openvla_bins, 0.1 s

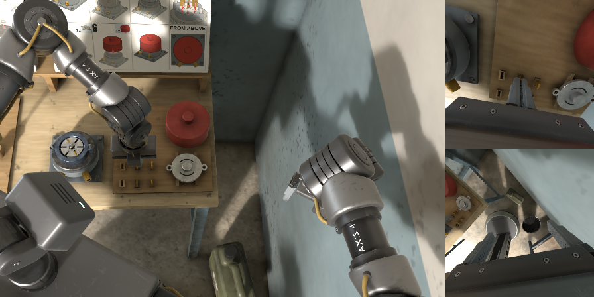R 184 119 932, -11 43 90, 89 44 -11, 110. L -232 37 1266, -10 43 90, 99 -2 12, 3. Camera 1210, 10 -43 -90

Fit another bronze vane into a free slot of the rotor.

128 128 128 128 128 128 255 127 125 122 128 129 130 0
